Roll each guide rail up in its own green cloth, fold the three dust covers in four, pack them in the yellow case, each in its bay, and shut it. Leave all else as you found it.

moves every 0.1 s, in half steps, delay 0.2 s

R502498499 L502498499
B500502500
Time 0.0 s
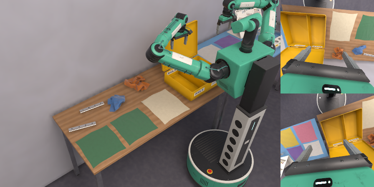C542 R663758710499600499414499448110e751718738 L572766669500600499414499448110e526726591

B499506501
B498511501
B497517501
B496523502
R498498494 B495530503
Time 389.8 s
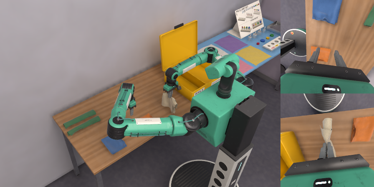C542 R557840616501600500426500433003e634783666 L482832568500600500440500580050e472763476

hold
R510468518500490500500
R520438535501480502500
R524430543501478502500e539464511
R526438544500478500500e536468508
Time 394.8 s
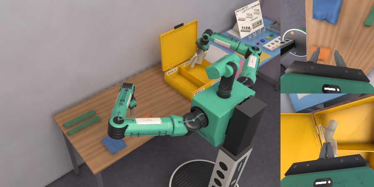C542 R626821731481595525557531424003e711780662 L482832568500600500440500580050e472764476

hold
hold
R491510508504500502500
R480524520505500503500
R477530523505500503500
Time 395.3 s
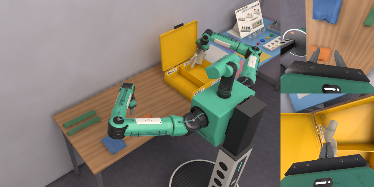C542 R625822731481595526557532424003e710780662 L482832568500600500440500580050e472763476

R477530520507500505500
R482528516507500505500
R486528515505498506500
R489526512505498506500
R491528508505500503500
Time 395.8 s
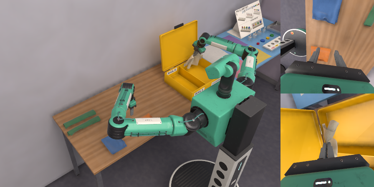C542 R620831738477592530556538426003e706784664 L482832568500600500440500580050e472764476

R491528505505500503500
R495528504505500503500e494508502
R497528503505500503500e502504499
R498528501507500505500
R498528501507500505500
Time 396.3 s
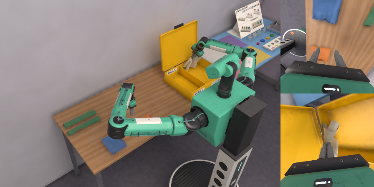C542 R618840740474590535554543428003e706786664 L482832568500600500440500580050e472764476

R500526500504498505500
R506524492504498505500
R512524484507500505500
R516522478507500505500
R517520474504500505500
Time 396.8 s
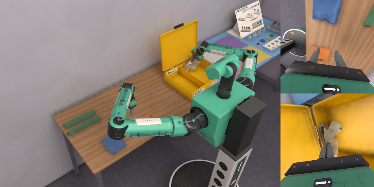C542 R619848739470587539553549431003e710789663 L482832568500600500440500580050e472764476

R519520476504500505500
R516520475
R514518480504500502500
R513516481505500503500
R515514481
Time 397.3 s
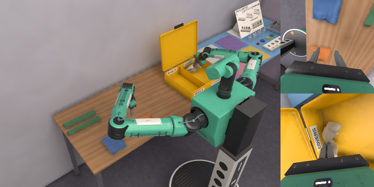C542 R623854733468585543551553432003e717790659 L482832568500600500440500580050e472764476

R514512482503500503500
R508506488
hold
hold
hold
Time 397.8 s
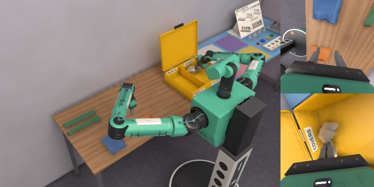C542 R625857730466583544549556433003e721791656 L482832568500600500440500580050e472764476

hold
R500496497
R499496496
hold
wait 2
R506508492503498500500
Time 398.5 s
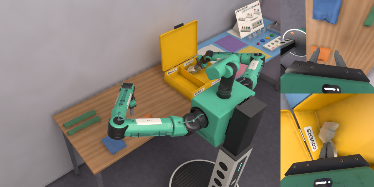C542 R625856729466583544550556433003e721791656 L482832568500600500440500580050e472764476

R512516484504498502500
R515518481505500503500
R514518482505500503500
R511520482504500505500
R511520485504500505500
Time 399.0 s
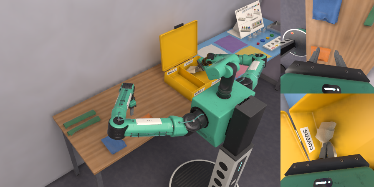C542 R628861726465581547549559436003e724792654 L482832568500600500440500580050e472764476

R512520484504500502500
R511518485504500502500
R509518486504500502500
R509520486504500505500e505498496
R509520486504500505500
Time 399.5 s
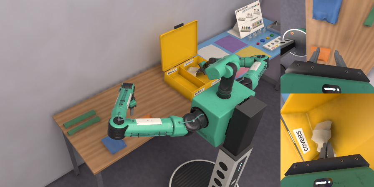C542 R631867722463578550547563438003e727793652 L482832568500600500440500580050e472764476

R509518486
R506510492503500500500
R503502497
R502500499500500500500
hold
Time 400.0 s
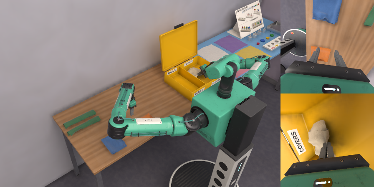C542 R632871720461576552546565439003e729793651 L482832568500600500440500580050e472763476

hold
R502498496497500497510
R503500495492500494509
R503500495491500492500
R503500495491500492506
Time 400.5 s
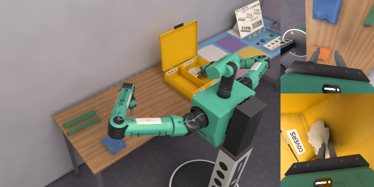C542 R633871720464580548548561437013e728792651 L482832568500600500440500580050e472763476

R506498492486502491500
R508498491482502486513
R506496489481500485500
R508496488481500485506
R511496485481500485500
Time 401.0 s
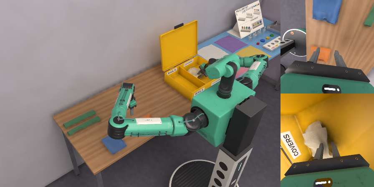C542 R634871718472589537553546429026e725792653 L482832568500600500440500580050e472763476

R510494484481500487506
R511494482481500487500
R514492482482500486500
R514484482487500488500
R514476482489500491500
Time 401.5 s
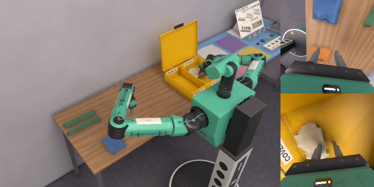C542 R637870714485597520558526423038e722791656 L482832568500600500440500580050e472763476

R512466484489500491500
R511458488489500491500
R506454492491500492500
R503452495491500492500
R502446496491500492500e485486510
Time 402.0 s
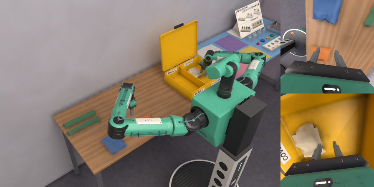C542 R640860710493599510560512421038e721789656 L482832568500600500440500580050e472763476

R502442496491500492500e485482510
R500436497491500492500e479484513
R500438497491502492500e481486512 Le500496503
R503462497
R502486499499500498500
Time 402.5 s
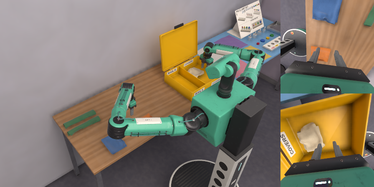C542 R640845710500600501560501420038e718784658 L482832568500600500440500580050e472763476

hold
hold
hold
hold
R491520511501500502500
R484542525
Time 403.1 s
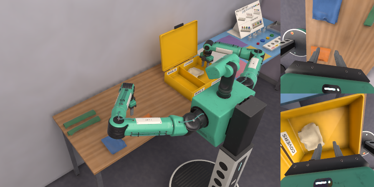C542 R640844710500600500560500420038e718784659 L482832568500600500440500580050e472763476

R481550527503500503500
R483546526
R486542520504500502500
R488540516505500503500
R489538512504500505500
